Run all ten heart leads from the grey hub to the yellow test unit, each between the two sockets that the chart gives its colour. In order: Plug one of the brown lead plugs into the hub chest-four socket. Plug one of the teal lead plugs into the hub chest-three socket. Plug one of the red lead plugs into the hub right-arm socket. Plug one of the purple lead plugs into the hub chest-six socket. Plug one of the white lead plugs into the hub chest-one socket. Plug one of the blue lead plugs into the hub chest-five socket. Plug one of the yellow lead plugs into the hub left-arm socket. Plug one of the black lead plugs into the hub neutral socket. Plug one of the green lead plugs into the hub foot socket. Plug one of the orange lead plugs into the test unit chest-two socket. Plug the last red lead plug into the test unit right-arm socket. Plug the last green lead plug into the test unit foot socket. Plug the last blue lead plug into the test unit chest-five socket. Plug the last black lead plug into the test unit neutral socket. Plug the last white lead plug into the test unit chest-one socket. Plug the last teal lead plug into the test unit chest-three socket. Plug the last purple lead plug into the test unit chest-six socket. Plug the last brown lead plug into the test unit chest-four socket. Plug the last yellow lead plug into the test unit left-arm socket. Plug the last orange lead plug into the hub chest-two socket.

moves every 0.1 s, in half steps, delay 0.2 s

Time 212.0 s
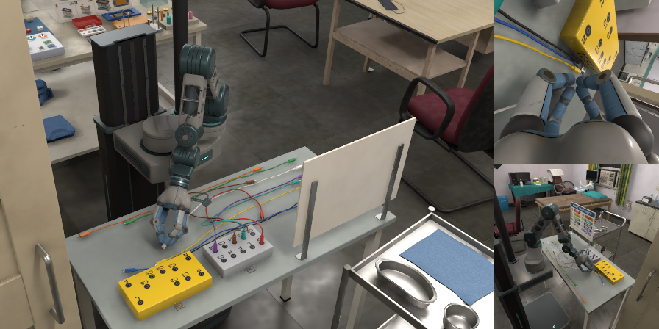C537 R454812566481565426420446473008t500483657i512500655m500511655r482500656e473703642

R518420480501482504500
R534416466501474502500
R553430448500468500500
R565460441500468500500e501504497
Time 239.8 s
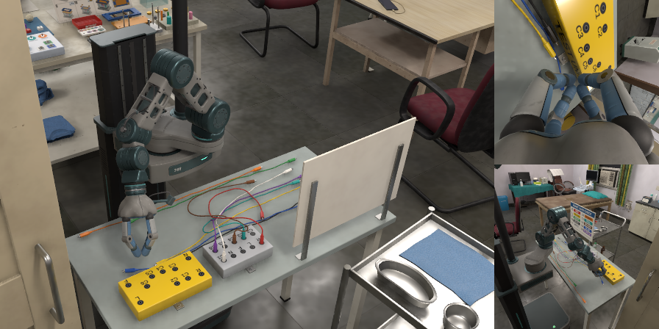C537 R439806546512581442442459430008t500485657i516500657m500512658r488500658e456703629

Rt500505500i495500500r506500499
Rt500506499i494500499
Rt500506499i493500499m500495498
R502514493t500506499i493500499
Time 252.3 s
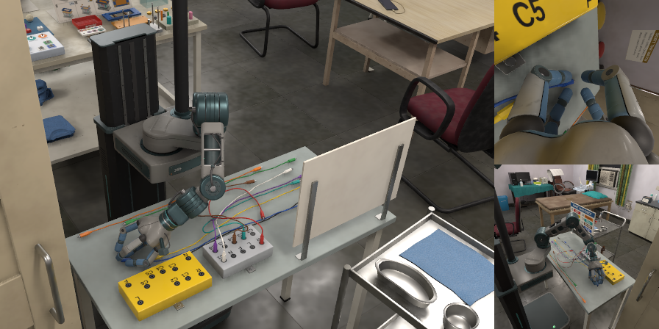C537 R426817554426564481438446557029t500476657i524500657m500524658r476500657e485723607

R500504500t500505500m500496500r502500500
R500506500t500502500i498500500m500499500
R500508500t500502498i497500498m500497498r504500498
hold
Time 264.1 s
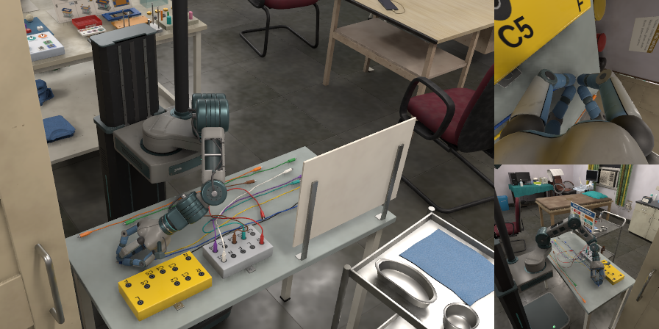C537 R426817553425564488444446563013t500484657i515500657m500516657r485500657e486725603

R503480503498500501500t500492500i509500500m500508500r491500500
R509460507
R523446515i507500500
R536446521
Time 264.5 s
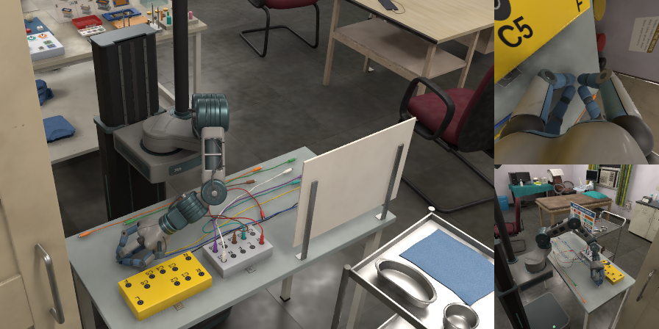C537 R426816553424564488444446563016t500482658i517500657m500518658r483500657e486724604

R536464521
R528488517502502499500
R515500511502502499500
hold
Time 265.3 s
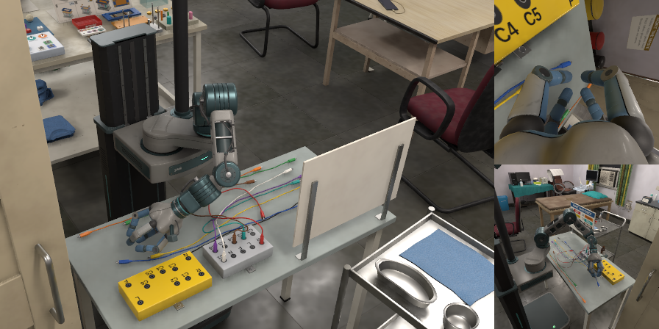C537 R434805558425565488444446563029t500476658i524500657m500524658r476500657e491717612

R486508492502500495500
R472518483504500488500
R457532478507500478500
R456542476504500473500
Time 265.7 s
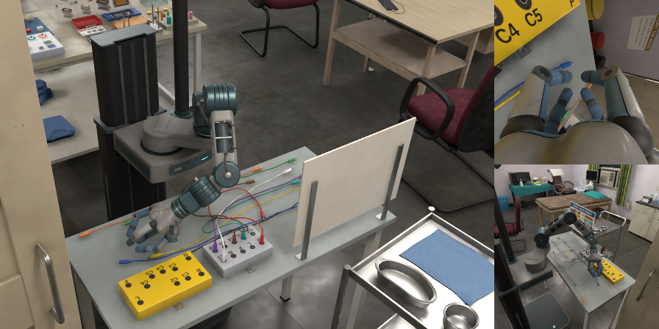C537 R434806557425566488443447563029t500476658i524500657m500524658r476500657e490717611

R468542483502500478500
R481536490501500485500
R494524496
R499512498t500505500i495500500m500495500r504500500
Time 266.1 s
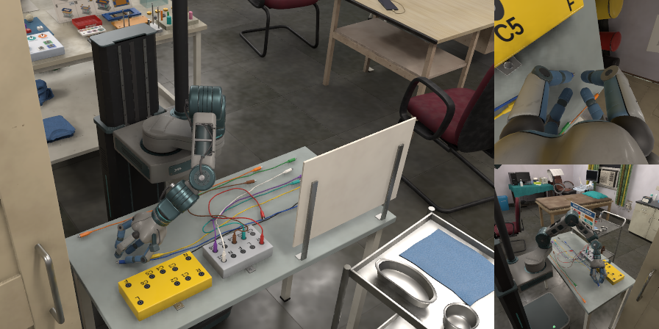C537 R426814553436577491436454562029t500476658i524500657m500524658r476500657e480717606

R500506500
R500506500t500505500i495500500m500495500r504500500
R500506500t500504500i495500500m500495500r504500500
R500506500t500503500r504500501e501510504
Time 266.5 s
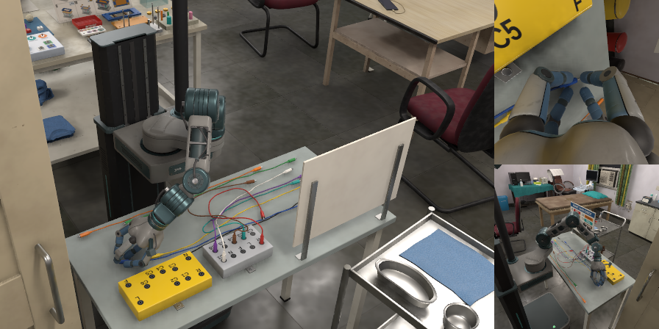C537 R425818552439579491434456561022t500480658i521500658m500521658r478500657e479718605

R500508500t500502499i496500498m500496498r503500499
Rt500504499i495500498m500495498r504500499
R498510501m500495498r504500498
hold
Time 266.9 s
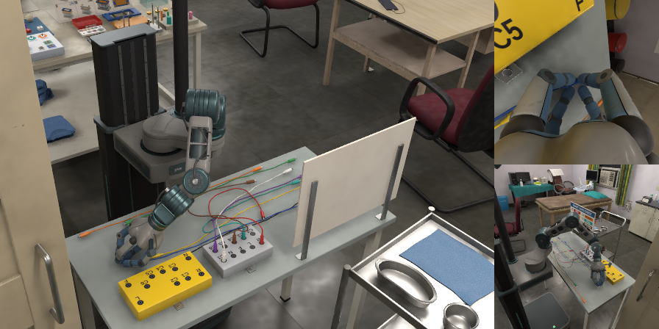C537 R425818552439579491435456562014t500483657i516500657m500516657r482500657e479719605

Rt500503499
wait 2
R498504501t500502499m500501500r503500499
R498498501t500498500i505500501m500505501r499500500
R498494501t500494500i509500502m500510502r495500501
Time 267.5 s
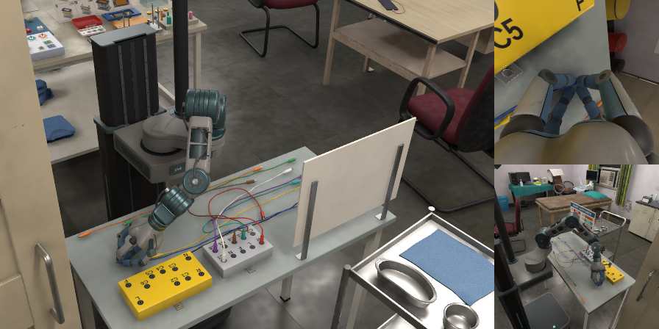C537 R425818552439579491434456562009t500484657i513500656m500512656r483500657e479719605

R500494500501500502500t500493500i511500502m500511502r494500501
R503496501498500511500t500494500m500508501r495500500
R504498500496500523500i504500500m500504500
R506498500494498530500t500499500r499500500
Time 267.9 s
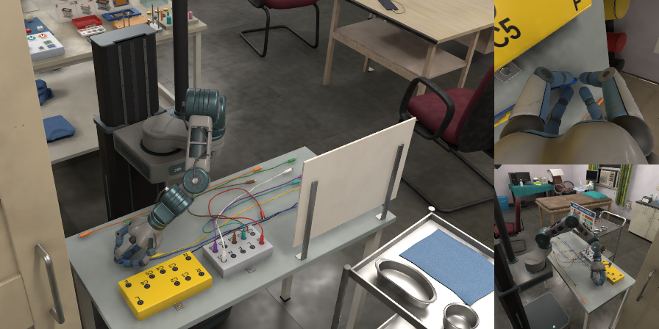C537 R425817552438578491435455562025t500478657i522500658m500522658r478500658e479719606

R504498500494500530500
R503504501497500520500
R502510499
R500508500
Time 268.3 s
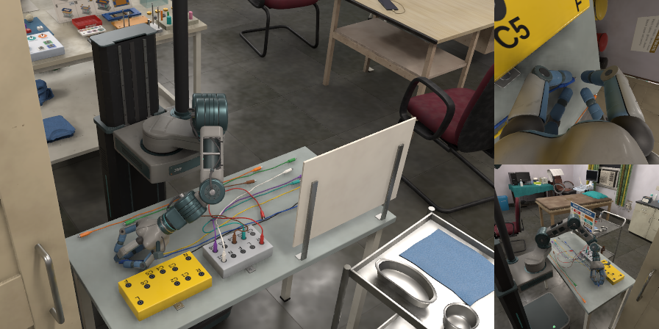C537 R425817552424564488444446563029t500476658i524500657m500524657r476500658e485725604

hold
hold
R498506501t500504500i495500500m500495500r504500500
R498508501
R500508500t500504501i495500500m500495500r504500501
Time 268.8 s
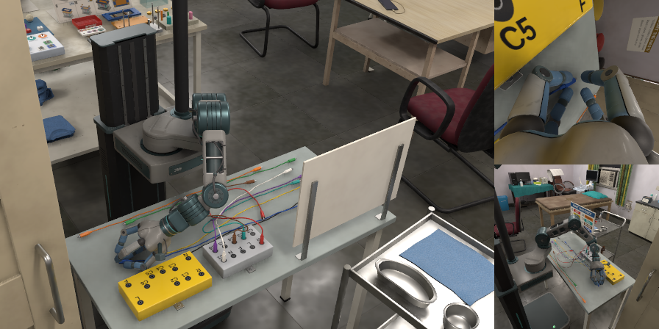C537 R426818552423563488445445563028t500477657i524500657m500524657r477500657e487727603

R500508500t500503501i495500500m500495500r499500501
Rt500501499i497500498m500497498r502500499
R498508501i497500498m500497498r502500498
hold
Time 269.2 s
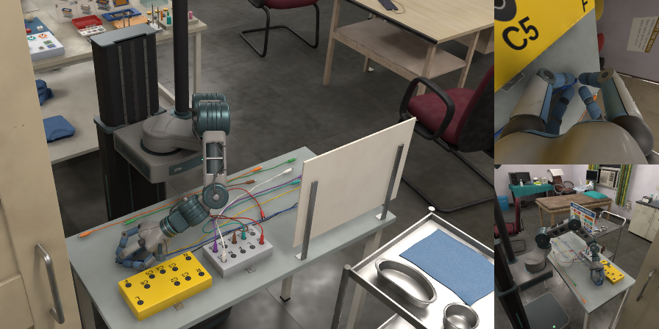C537 R426818552423563488445445563016t500482658i518500657m500518657r482500657e487728602

Rr502500499
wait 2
R500502500
R500498500
R500490500
R498482501
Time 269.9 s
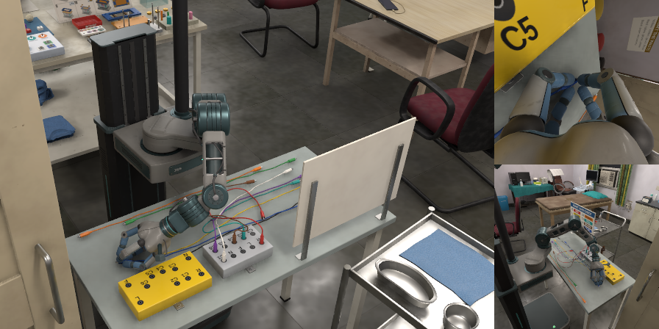C537 R425818552423563488445445563015t500482656i516500656m500516656r482500656e487728602

R498470501
R500466500
R500476500
hold
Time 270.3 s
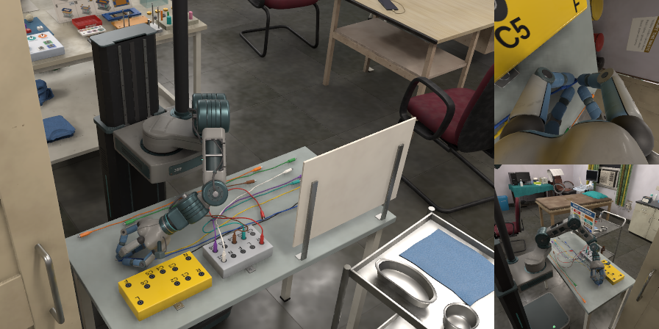C537 R425815552423563488445445563016t500481656i516500656m500516656r482500656e486725604

R500498500
hold
hold
R514478508501492497500
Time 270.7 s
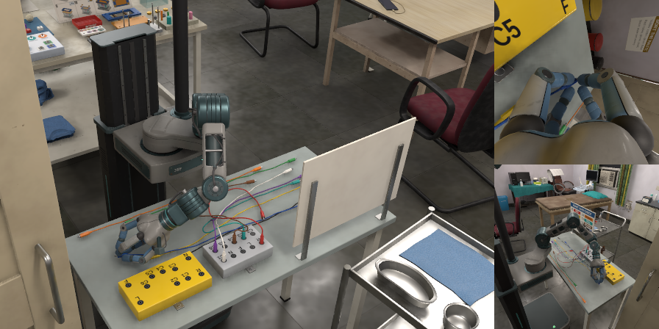C537 R425812552423563488445445563016t500481656i516500656m500516656r482500656e486723605

R526456518502482495500
R543448528503466492500
R552456536506454489500
R557464538506448489500
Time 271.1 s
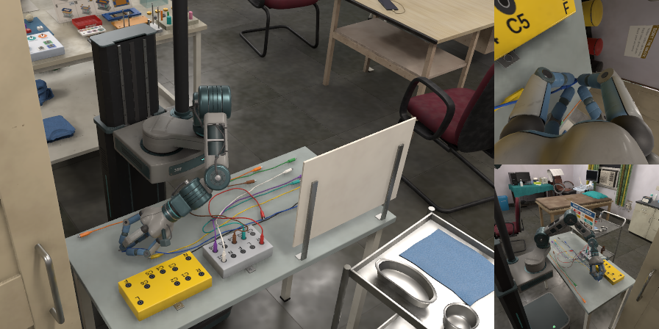C537 R429806555426565482438446557016t500481656i516500656m500516656r482500656e487718610

R556470539506448489500t500502499i499500499m500499499r504500498
R554476535505448490500i498500499m500498499
R553478531503448492500t500503499i498500499m500498499r505500498
R552480529500446494500
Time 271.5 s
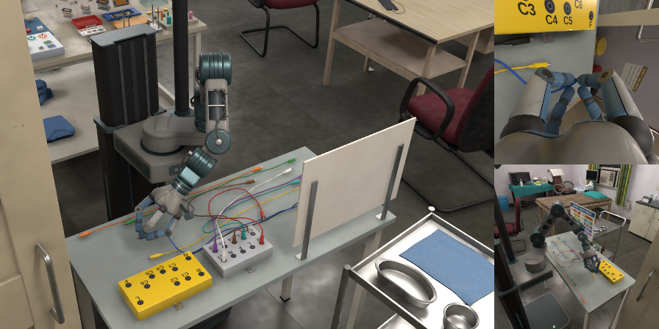C537 R442799562442571460418449527015t500481656i515500655m500515655r482500656e486704632

R553482527498446494500
R554484524498446494500
R557484521497446497500i499500500m500499500
R558484512493446498500
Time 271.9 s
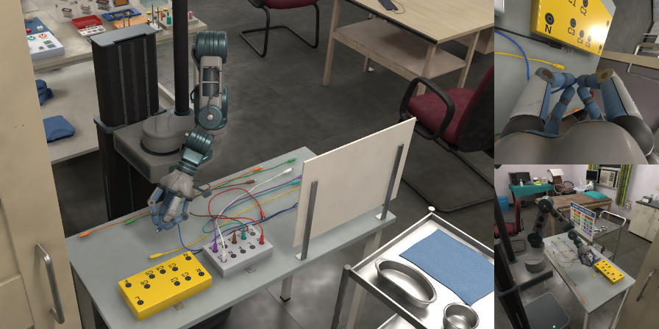C537 R454795567465573441412453494013t500482656i514500655m500514655r482500656e483695651

R560486500490446497500
R556492474489446500500
R549504449489448504500e474516461
R530534428490462506500e471532419
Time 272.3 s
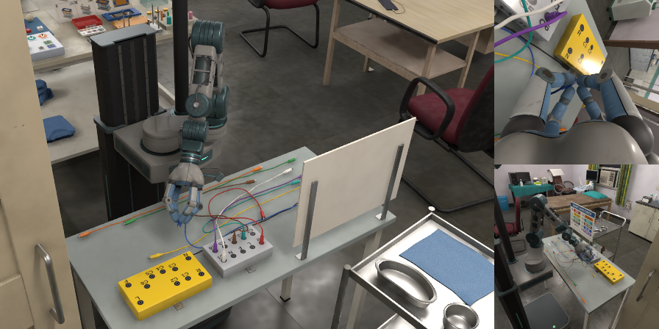C537 R467792568491569428420452463012t500482656i513500655m500513655r482500656e480692662

R512562427492476507500e472546395
R500574455495488504500
R495568493
R495546510
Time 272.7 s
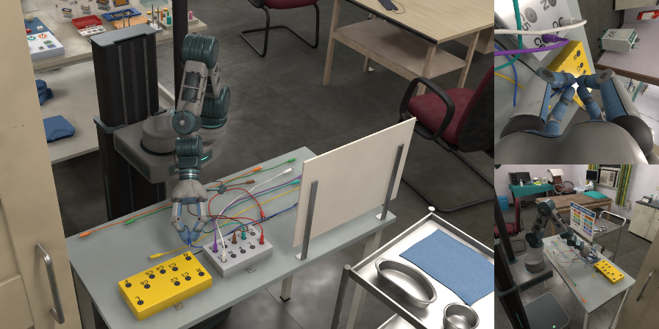C537 R473800555506564424434445449012t500482656i513500655m500513655r483500656e475698648

R498526505t500502499i501500500m500501500r503500499
R499512498t500501500i502500501m500502501r502500500
hold
Rr502500499
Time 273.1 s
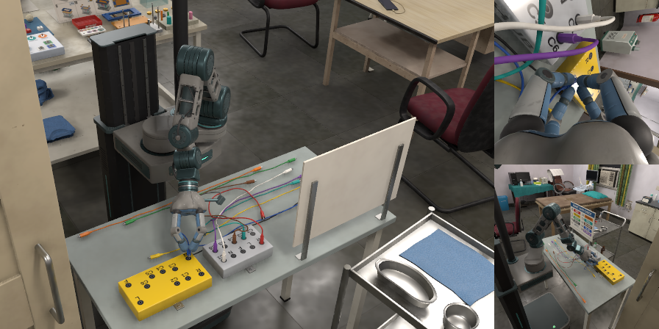C537 R472808556507564423434445449013t500482656i513500655m500514655r482500656e471703640

Rt500502499r503500498
hold
hold
hold
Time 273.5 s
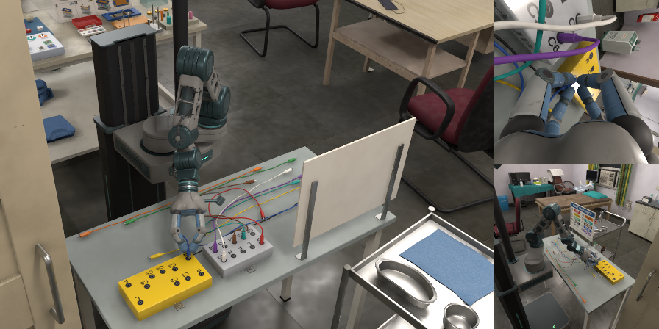C537 R472808555507564423434445449014t500481657i515500656m500515656r482500656e471703639

hold
hold
hold
hold
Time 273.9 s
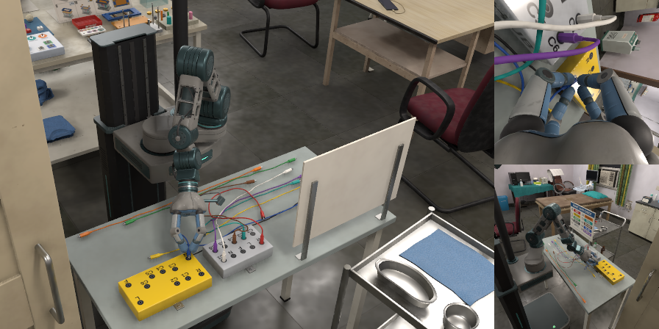C537 R472808555507564423434445449014t500481657i515500656m500515656r482500656e471703639

hold
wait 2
Rr503500499
Rt500501500i501500501m500501501r501500500
Rt500498500i505500501m500505501r498500500
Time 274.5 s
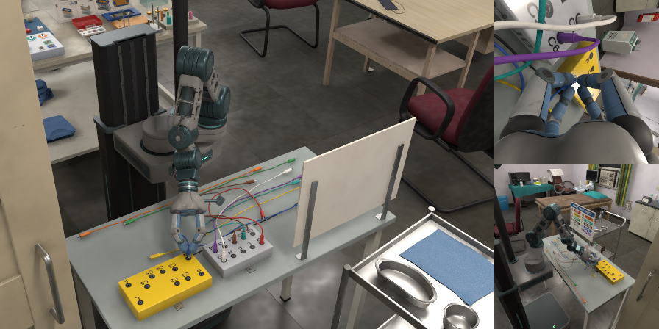C537 R472808555507564423434445449014t500481657i515500656m500515656r482500656e471703639

Rt500496501i507500502m500507502r496500501
Ri507500501m500507501r496500501
Rt500497501m500504501r496500501
R499502503t500499500r496500501
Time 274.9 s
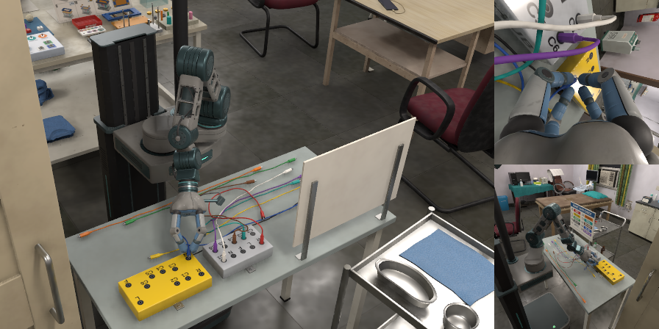C537 R472808555507564423434445449020t500479657i519500657m500519657r480500657e471703639

R500508504r496500501
R498516507t500506499i496500500m500495500r502500501
R499520509t500503500r502500501
R502520512t500499500i496500500m500495500r501500502
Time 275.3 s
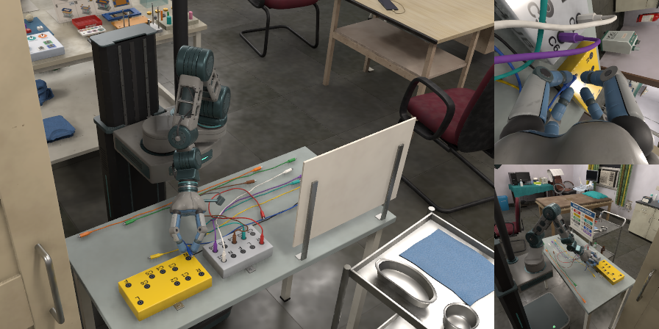C537 R472808556506564423434445449026t500477658i523500657m500522658r480500656e471704639

R504518509t500499499i495500500m500495500r500500502
Rm500495500r500500503
R504512505t500502499i495500500m500495500r498500504
Rt500502499i495500500m500495500r498500504
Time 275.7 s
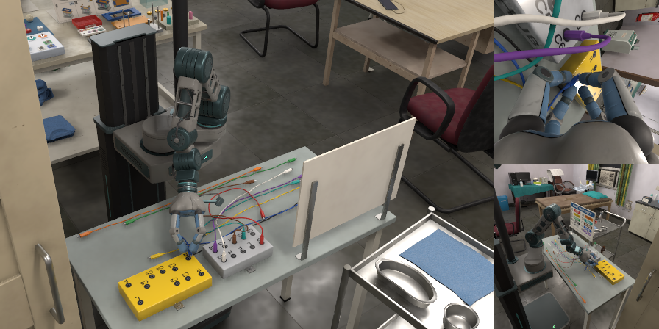C537 R471810557506563423434445449022t500476658i518500657m500517658r489500654e470705638

R504508505i501500500m500494499r499500503
R505506507i500500499m500493499r500500503
R504500509t500502499m500492499r501500502
R502490512r501500502
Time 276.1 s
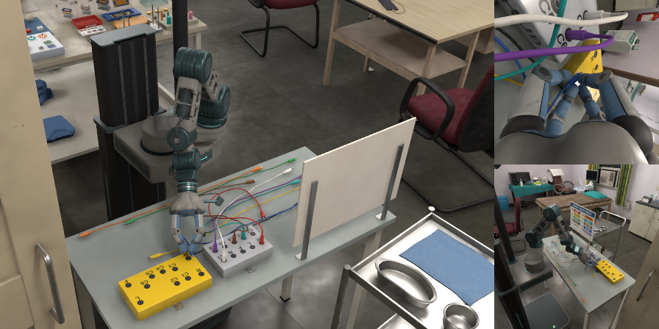C537 R471810557506563423434445449020t500474658i516500658m500513659r493500655e470705639

R502474510t500506498i493500498m500490495r502500499
R500462506t500510496i488500495m500485491r508500494
R500470504t500508497i493500497m500489493r505500496
Ri495500498m500488493r506500496
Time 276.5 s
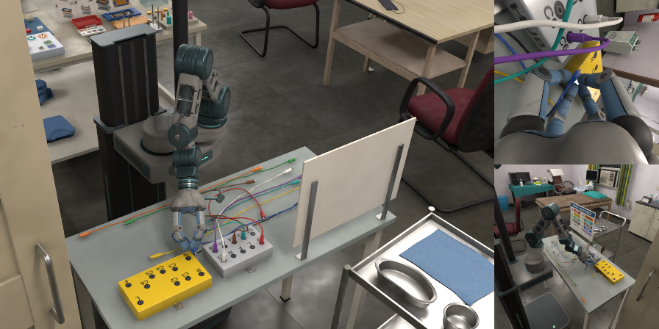C537 R472808559507564423434445449019t500474658i515500657m500513660r492500658e471702642

Rt500508497i495500497m500487493r507500496
Rt500509496i493500496m500485492r509500495
hold
hold
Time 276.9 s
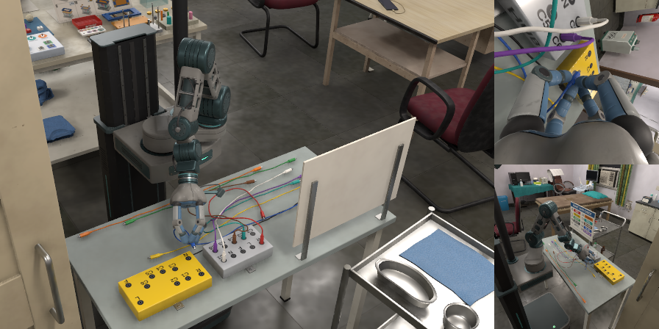C537 R472804560507564424434445449018t500475658i510500655m500512659r493500656e472700645

Rt500509497i494500497
hold
hold
hold
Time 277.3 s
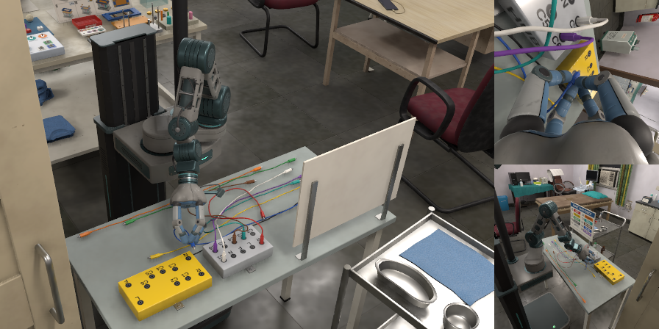C537 R472804560507564423434445449017t500476658i510500655m500512659r493500656e472700645

R502482499506504487500t500511495i491500495m500483490r512500493
R505464502511510474500t500516492i484500490m500475484r519500488
R512454504518514463500t500520490i478500486m500469479r525500483
R522454507525516458500t500522489i475500483m500466476r528500480
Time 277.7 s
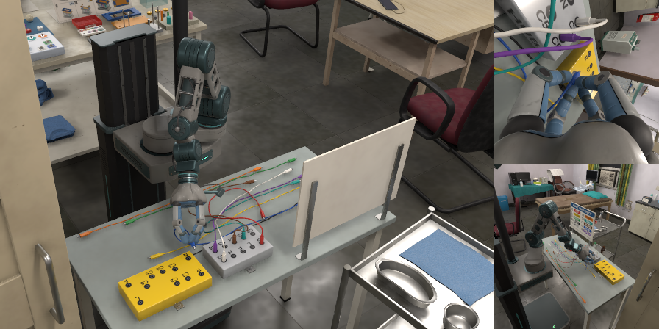C537 R472803560508565424432448449017t500476658i510500655m500512659r493500656e472699646

R529460508531518458500t500524487i473500480m500464472r530500476
R533468509537518462500t500525486i472500479m500462471r532500475
R537478507541518467500
R536484505548518473500
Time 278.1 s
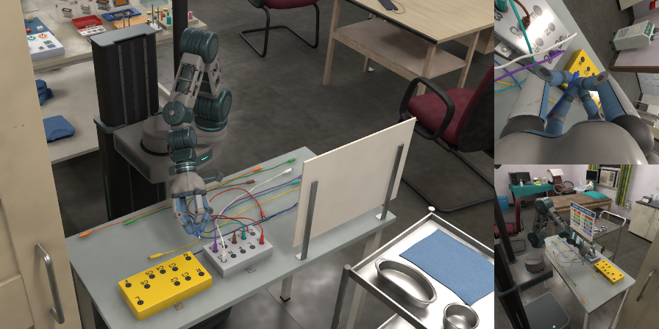C537 R476794562519573434415478452015t500477657i508500654m500511659r494500656e474694652

R534492506550520481500
R534496504553520486500
R534502504553518493500
R533506502554518496500
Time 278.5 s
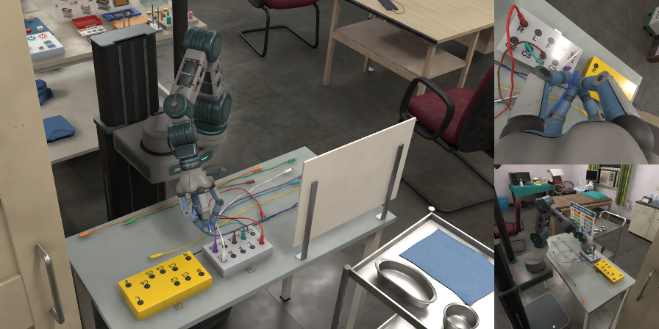C537 R484790564527586456408510463014t500477657i508500654m500510658r494500656e476693649

R532514500554518501500
R530520499553518505500
R526526496553518510500
R526532494549516511500
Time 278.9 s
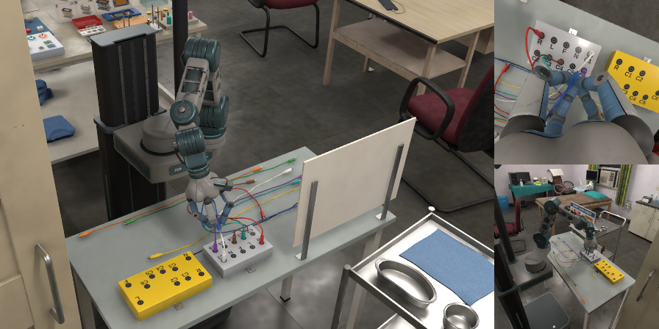C537 R491792565526596488404524483014t500477657i508500654m500510658r494500656e477696636

R523542493533510509500e508544422
R519548493516504502500e507538452
R512534498t500523488i475500482m500465474r529500478
R504516499t500518492i481500488m500472481r522500485
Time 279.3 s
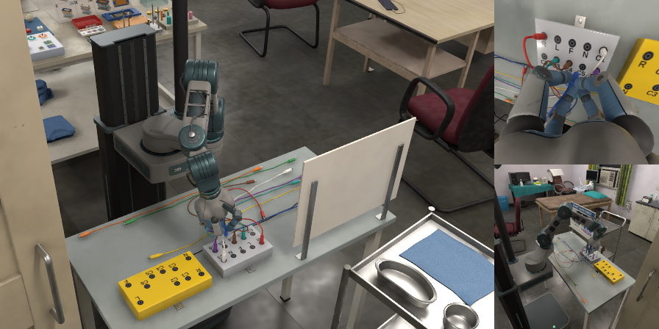C537 R496799565519596518402519501014t500477657i508500654m500510658r494500656e478704617

R500506500500500500500
R500502500
Rt500518491
hold
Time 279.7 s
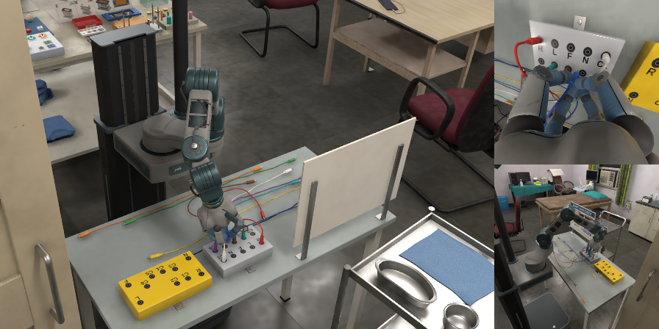C537 R497803565519596520402520501015t500477657i508500654m500511659r493500656e478707614

hold
hold
hold
hold
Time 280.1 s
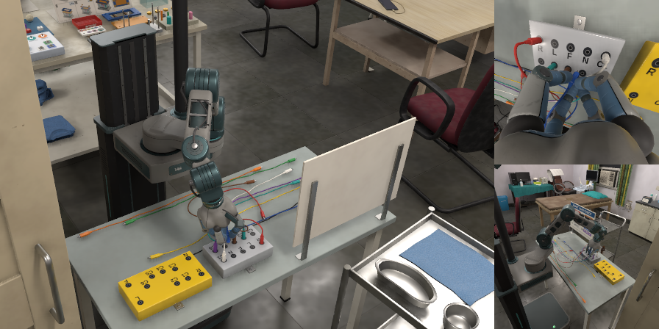C537 R497803565519596520402519501015t500477657i508500654m500511659r493500656e478707614

hold
hold
hold
hold
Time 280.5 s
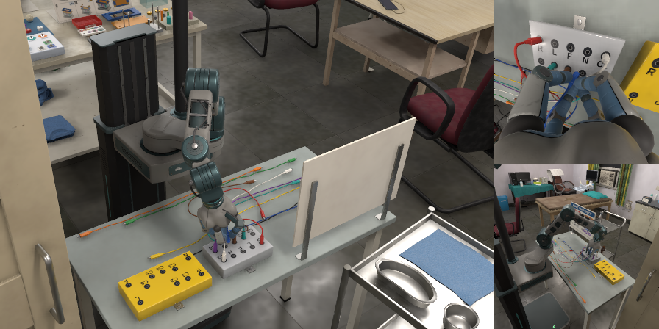C537 R497803565519596520402519501015t500477657i508500654m500511659r493500656e478707614

hold
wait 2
R497500497507498508500
R496498495514494514500i483500489m500473482r522500486
R495500493517494517500i482500488m500472481r522500485
